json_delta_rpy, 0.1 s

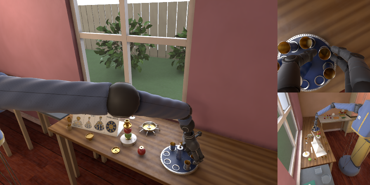R 783 -888 57, 21 -15 -97, -54 -84 1, 41, tips 0 -32 177, 15 31 178, -15 31 178. Base. Camera -63 -1069 898, 75 49 -44, 53 -85 -4

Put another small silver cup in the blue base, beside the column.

{"arm": {"grip": 0.29}}
